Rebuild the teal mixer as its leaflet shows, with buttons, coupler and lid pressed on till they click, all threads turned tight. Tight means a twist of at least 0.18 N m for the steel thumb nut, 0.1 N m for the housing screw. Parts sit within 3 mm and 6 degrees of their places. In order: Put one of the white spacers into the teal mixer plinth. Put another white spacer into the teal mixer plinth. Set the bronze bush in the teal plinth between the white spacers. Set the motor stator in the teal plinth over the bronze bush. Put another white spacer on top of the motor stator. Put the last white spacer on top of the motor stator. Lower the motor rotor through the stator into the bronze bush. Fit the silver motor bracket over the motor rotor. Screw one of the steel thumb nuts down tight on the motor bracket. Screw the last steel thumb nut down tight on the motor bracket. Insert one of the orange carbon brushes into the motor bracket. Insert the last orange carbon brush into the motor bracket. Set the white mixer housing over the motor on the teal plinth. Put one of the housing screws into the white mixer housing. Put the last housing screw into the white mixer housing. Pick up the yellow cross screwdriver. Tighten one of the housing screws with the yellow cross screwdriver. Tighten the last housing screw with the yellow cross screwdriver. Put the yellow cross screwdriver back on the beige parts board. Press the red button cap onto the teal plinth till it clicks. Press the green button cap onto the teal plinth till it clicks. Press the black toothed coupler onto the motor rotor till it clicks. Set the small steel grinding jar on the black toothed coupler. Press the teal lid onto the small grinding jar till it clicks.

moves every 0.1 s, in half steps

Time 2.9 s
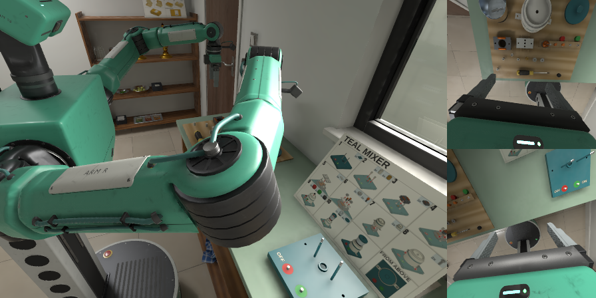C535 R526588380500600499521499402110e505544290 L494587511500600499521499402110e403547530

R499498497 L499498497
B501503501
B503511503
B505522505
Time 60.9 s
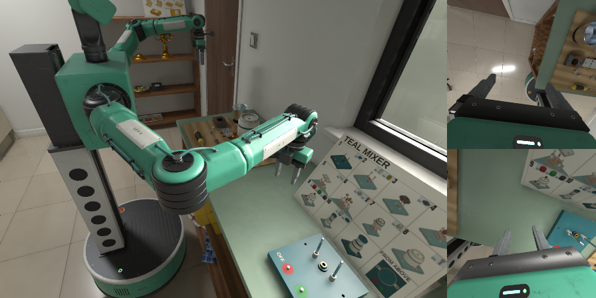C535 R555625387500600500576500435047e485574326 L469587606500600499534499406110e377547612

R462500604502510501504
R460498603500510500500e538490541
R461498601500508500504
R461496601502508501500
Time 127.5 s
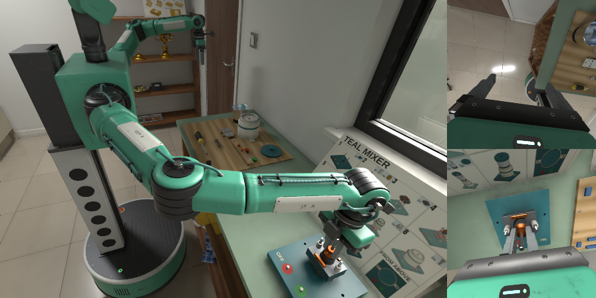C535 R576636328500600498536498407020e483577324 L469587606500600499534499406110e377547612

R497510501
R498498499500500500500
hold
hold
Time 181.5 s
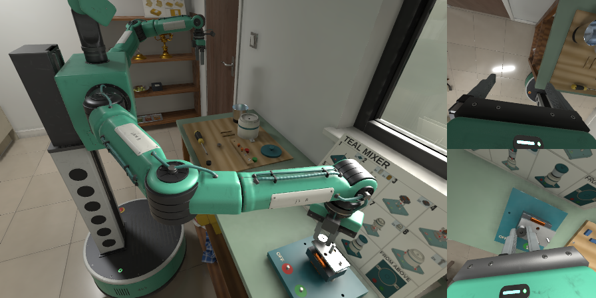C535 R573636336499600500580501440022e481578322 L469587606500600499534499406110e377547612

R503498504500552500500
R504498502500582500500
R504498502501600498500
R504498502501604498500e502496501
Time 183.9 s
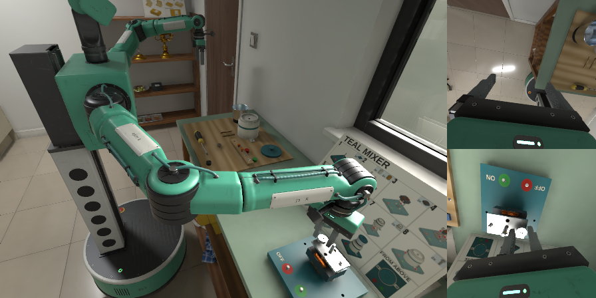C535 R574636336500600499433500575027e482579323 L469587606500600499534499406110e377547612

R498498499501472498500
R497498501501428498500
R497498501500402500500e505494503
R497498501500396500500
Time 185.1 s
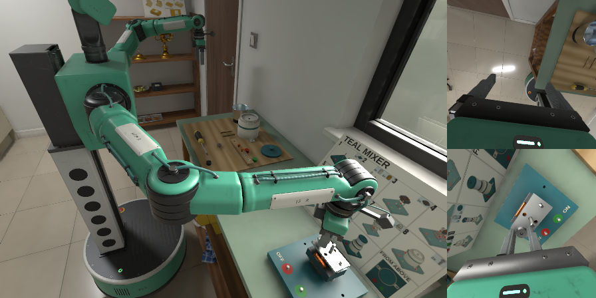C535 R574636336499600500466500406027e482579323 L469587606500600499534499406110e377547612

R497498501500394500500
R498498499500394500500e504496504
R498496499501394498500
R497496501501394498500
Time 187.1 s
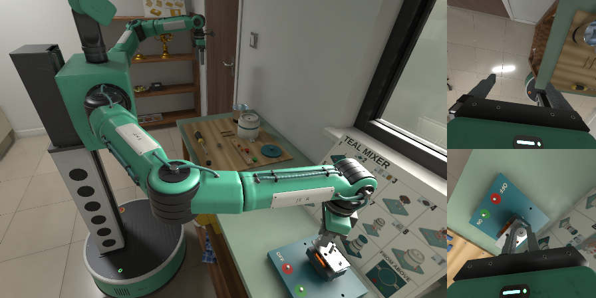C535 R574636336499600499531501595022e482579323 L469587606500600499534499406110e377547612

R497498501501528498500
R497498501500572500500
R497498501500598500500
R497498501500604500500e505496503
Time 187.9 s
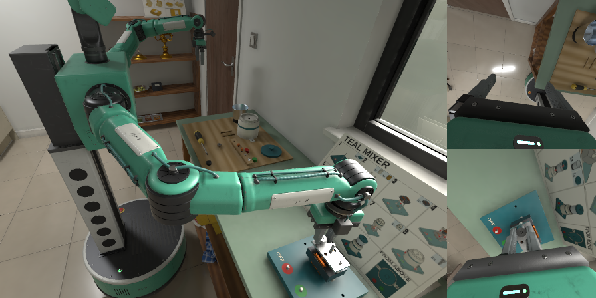C535 R573636336499600500600501500022e482579323 L469587606500600499534499406110e377547612

R501498503500606500500e505494503
R501498503498606499500
R501498503498604499500
R502498501500604500500
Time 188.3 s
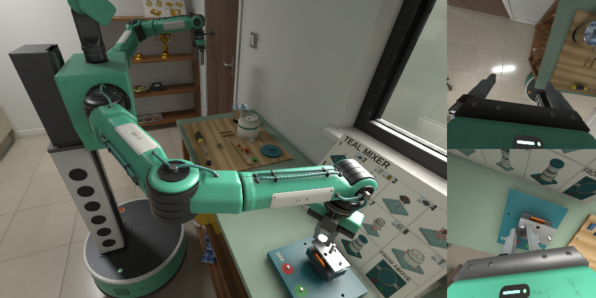C535 R573636336498600499569501428022e482578323 L469587606500600499534499406110e377547612

R502498501501606498500
R502498501499606497500
R504498502498604499500
R504498500500606500500e504496504
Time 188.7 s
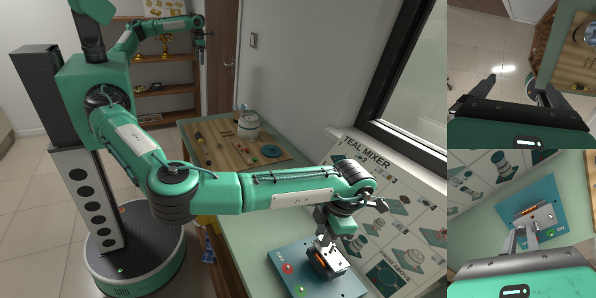C535 R573636336498600500496500400022e482579323 L469587606500600499534499406110e377547612

R504498500501606498500
R503498499499606497500
R503498499499606497500
R503498499499606497500
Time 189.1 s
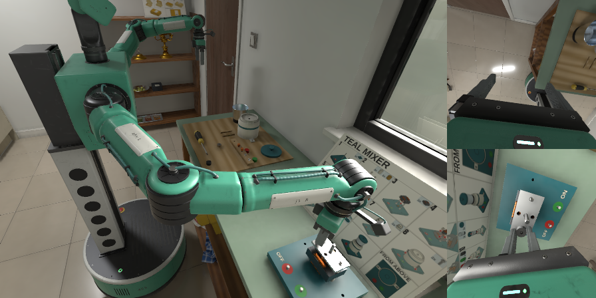C535 R573636336499600500425499434022e482579323 L469587606500600499534499406110e377547612

R503498499498606499500e505494503
R503498499498604499500
R501498498499604497500
R501498498499606497500
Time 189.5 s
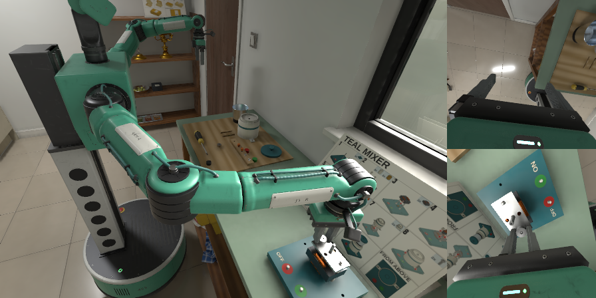C535 R573636336499600500400499508022e481579322 L469587606500600499534499406110e377547612

R501498498498606499500
R501498498500604500500e505494503
R501498498501578498500
R499498497499536497500
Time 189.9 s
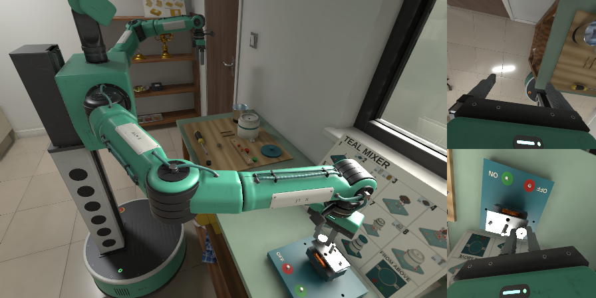C535 R573636336500600500431500572022e481578322 L469587606500600499534499406110e377547612

hold
hold
R499498497500498500505
hold
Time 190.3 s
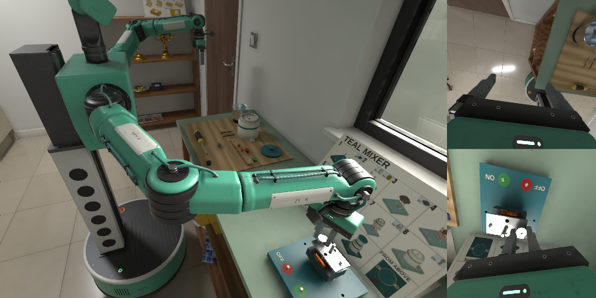C535 R573636336500600500433500574027e481578322 L469587606500600499534499406110e377547612

hold
hold
R497498501500490500500
R497498501500452500500
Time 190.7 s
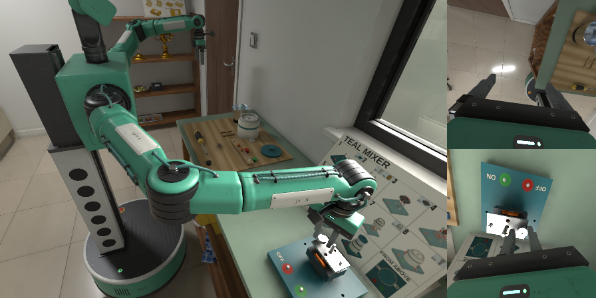C535 R574636336500600500431500572027e481578322 L469587606500600499534499406110e377547612

R497498501498414499500
R497496501498398499500
R498496499500394500500
R498498499500394500500
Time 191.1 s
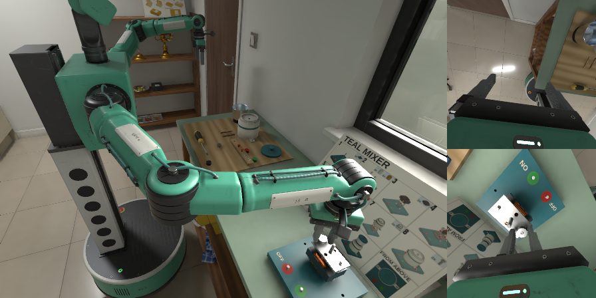C535 R574636336500600499400500508027e481579322 L469587606500600499534499406110e377547612

R497498501500394500500e507496504
R497498501500394500500
R497496501501396498500
R498498499500396500500
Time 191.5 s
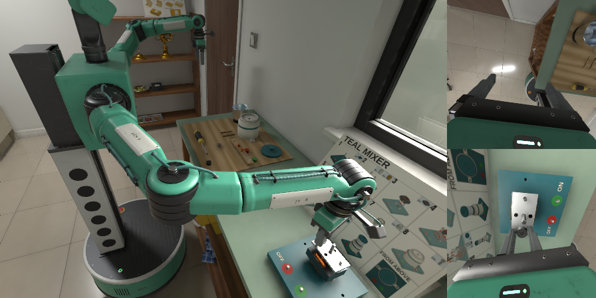C535 R574636336500600500425500434027e481579322 L469587606500600499534499406110e377547612

R498496499500394500500
R497498501500394500500e507496504
R497498501500394500500
R497496501500396500500
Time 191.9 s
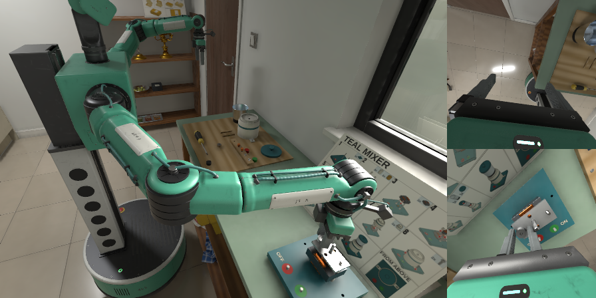C535 R574636336500600500496500400027e481578322 L469587606500600499534499406110e377547612

R497498501500396500500
R497498501500394500500
R498498499500394500500e505494503
R498496499501396498500
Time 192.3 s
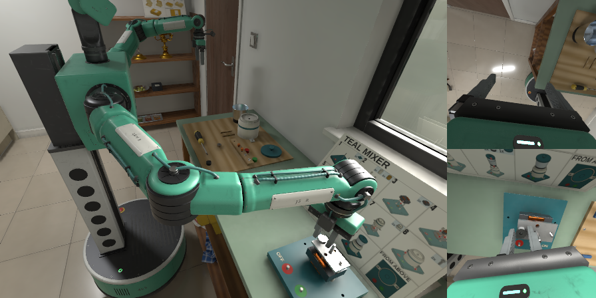C535 R574637336499600500569501428027e482578323 L469587606500600499534499406110e377547612

R497494501501394498500
R497498501498394499500
R497498501498394499500
R497498501500396500500
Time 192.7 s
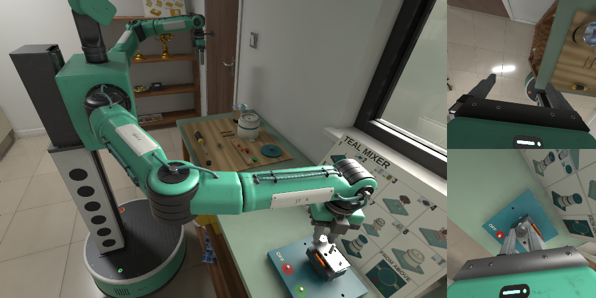C535 R574636336500600500600500500027e482579323 L469587606500600499534499406110e377547612

R498498499500396500500e503498504
R498498499501394498500
R497496501501394498500
R497498501500396500500
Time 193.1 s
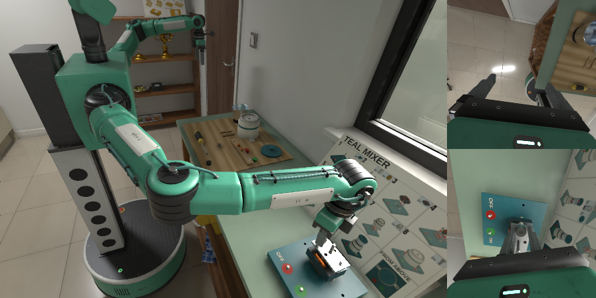C535 R574636336500600500569500572027e481579322 L469587606500600499534499406110e377547612

R498498499498404499500e505496503
R498496499500444500500
R497496501500482500500
hold
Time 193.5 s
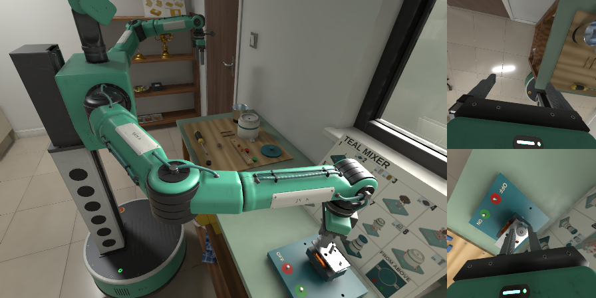C535 R574636336499600499530501595027e482578323 L469587606500600499534499406110e377547612

R497498501500500500493
hold
hold
hold
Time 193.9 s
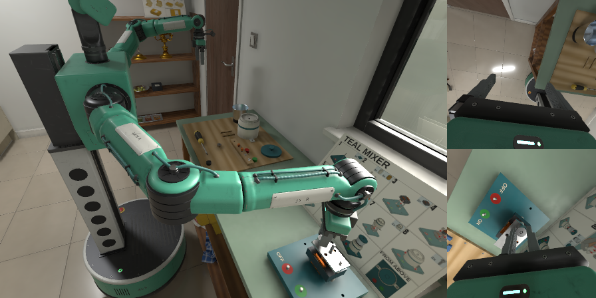C535 R574636336499600499530501595022e482578323 L469587606500600499534499406110e377547612

R497498501501510498500
R497498501501550498500
R497498501500588500500
R497498501500602500500
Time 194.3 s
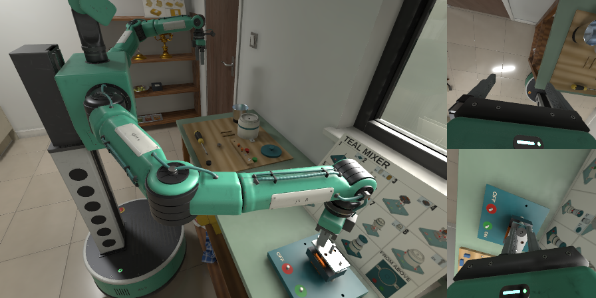C535 R574636336500600500569500572022e481579322 L469587606500600499534499406110e377547612

R499498502500606500500e507496504
R499498502500606500500
R499498502500606500500
R499498502502606501500
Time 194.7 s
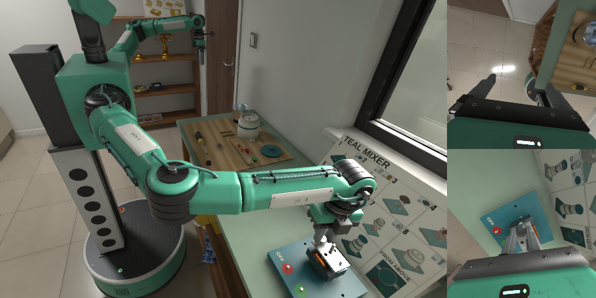C535 R573636336500600499600500500022e481579322 L469587606500600499534499406110e377547612

R499498502500598500500
R501498503500572500500
R501498503501548498500
R501498503501536498500
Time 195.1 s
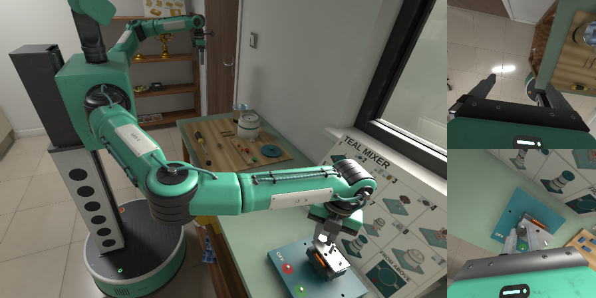C535 R573636336500600500587500451022e481579322 L469587606500600499534499406110e377547612

R502498501500534500500e504496504
R502498501500534500500
R502498501501542498500
R504498502501566498500
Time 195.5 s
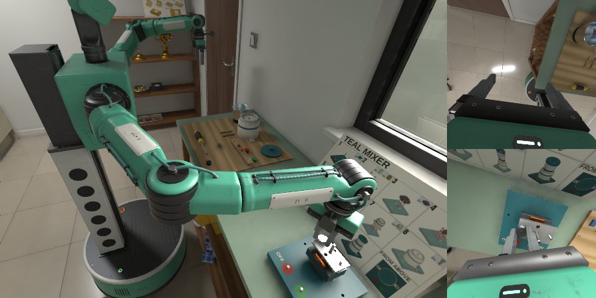C535 R573636336499600500567500426022e481579322 L469587606500600499534499406110e377547612

R504498502501592498500
R504498502501604498500e504496502
R502498501501606498500
R503498499499606497500
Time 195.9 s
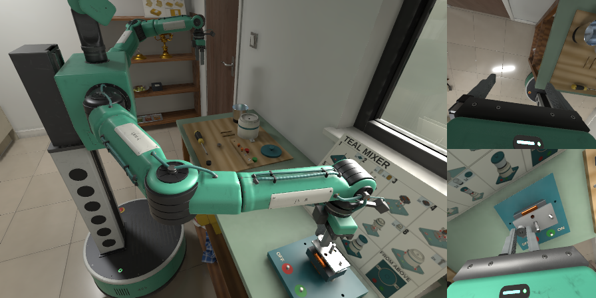C535 R573636336499600500496500400022e481579322 L469587606500600499534499406110e377547612

R503498499498598499500
R503498499501572498500
R503498499501548498500
R503498499501536498500
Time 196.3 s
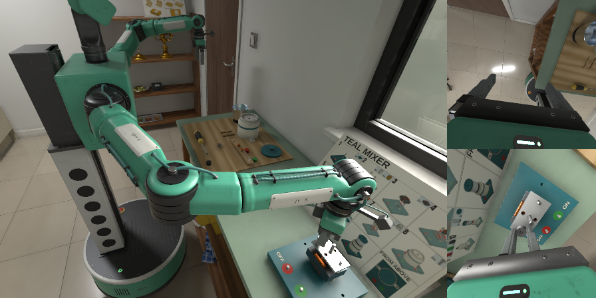C535 R573636336499600500448500415022e481579322 L469587606500600499534499406110e377547612

R503498499499534497500
R503498499499534497500e504494502
R503498499501542498500
R503498499501568498500
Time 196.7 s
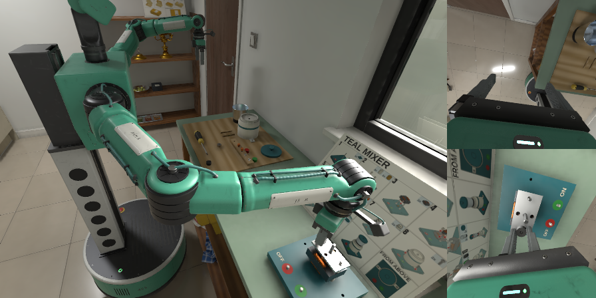C535 R573636336499600500424500436022e481578322 L469587606500600499534499406110e377547612

R503498499498592499500
R501498498498604499500
R501498498501606498500e502498501
R501498498501606498500
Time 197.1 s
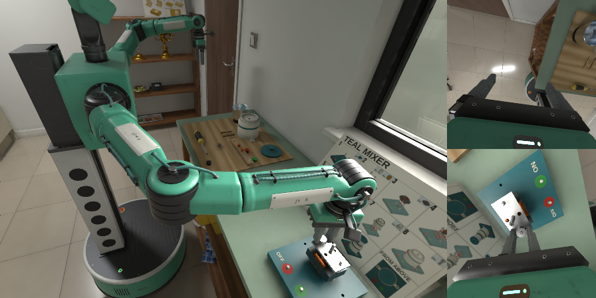C535 R573636336499600500400499508023e481579322 L469587606500600499534499406110e377547612

R497498501500472500500
hold
hold
hold
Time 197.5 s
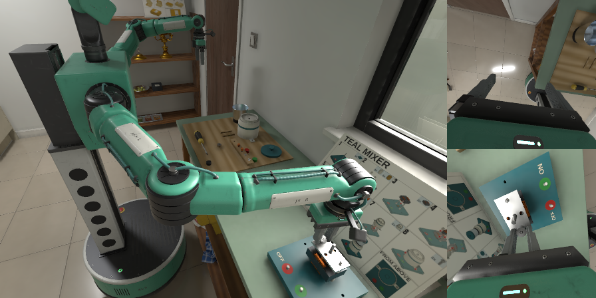C535 R573636337499600500401499486022e481579322 L469587606500600499534499406110e377547612

hold
R498498499500502500493
hold
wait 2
R498498499500504500500
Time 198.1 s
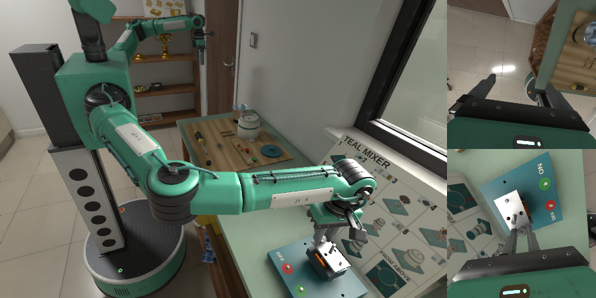C535 R573636337499600500401499486021e481579323 L469587606500600499534499406110e377547612

R498498499500516500500
R498498499498526499500
R498498499498530499500
R498498499500528500500
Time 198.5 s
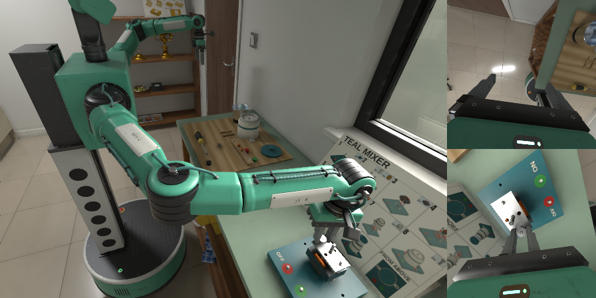C535 R573636337499600499400499501021e481579322 L469587606500600499534499406110e377547612

R498498499500516500500
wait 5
R497498496
hold
hold
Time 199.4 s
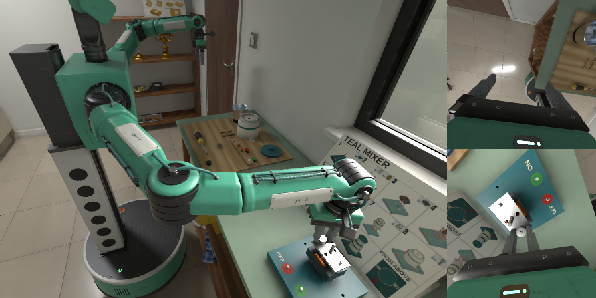C535 R573636336499600500400499508022e481579322 L469587606500600499534499406110e376547612

hold
R499498497500512500500
R499498497500520500500
R498498499500524500500
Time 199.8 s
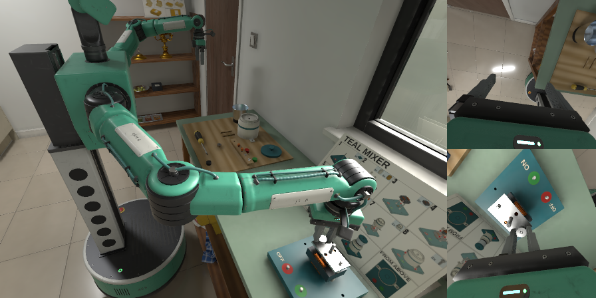C535 R573636336499600500401499517022e481579323 L469587606500600499534499406110e376547612

R498498499498524499500
R496498498498524499500
R496498498500524500500
R498498499500516500500
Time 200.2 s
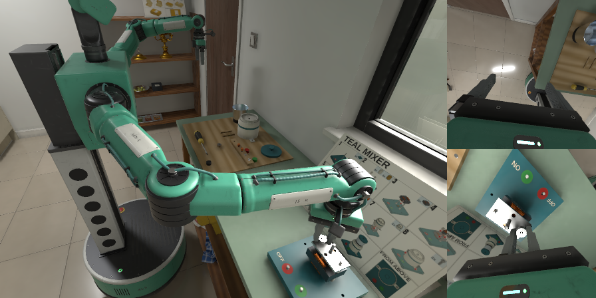C535 R573636336499600500405500532022e481580322 L469587606500600499534499406110e377547612

R498498499500506500504
hold
hold
R498498499500502500500
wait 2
R497498501500510500500
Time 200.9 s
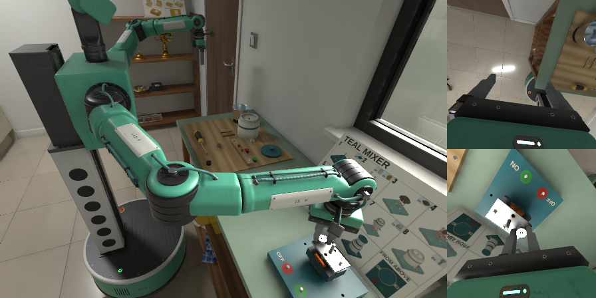C535 R573636336499600500406500534022e481580322 L469587606500600499534499406110e377547612

R497498501500516500500
R498498499500512500500
hold
hold
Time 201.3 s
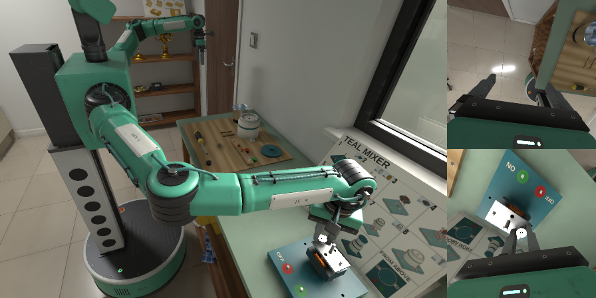C535 R573636336499600500408500540022e481580322 L469587606500600499534499406110e377547612

R497498501500510500500
R497498501500520500500
R498498499500524500500
R498498499500522500500
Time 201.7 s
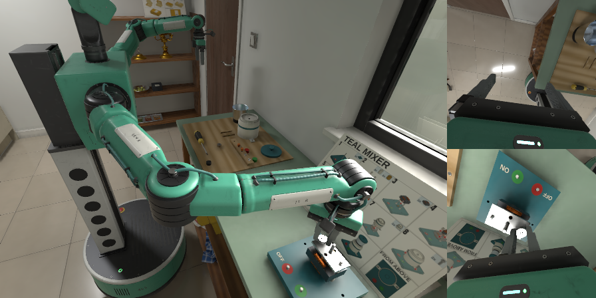C535 R573636336499600500414500552022e481580322 L469587606500600499534499406110e377547612

hold
R499498502500504500500
hold
hold
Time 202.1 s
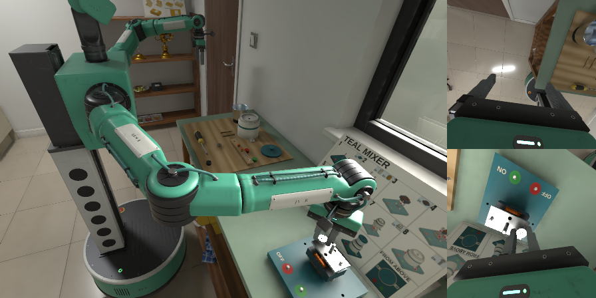C535 R573636336499600500416500555022e481580322 L469587606500600499534499406110e377547612

R497498501500510500500
R497498501500520500500
R498498499500524500500
R498498499500526500500
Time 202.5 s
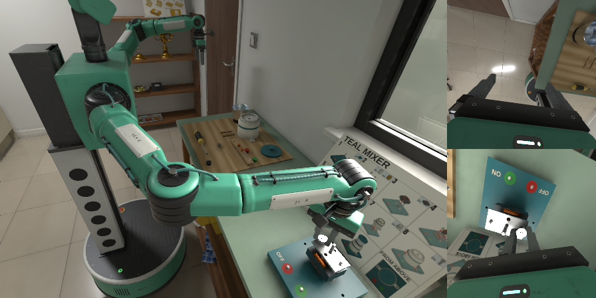C535 R573636336499600500424500566022e481580322 L469587606500600499534499406110e377547612

R498498499500526500500e507494504
R497498501500524500500
R498498499500516500500
R498498499500508500500
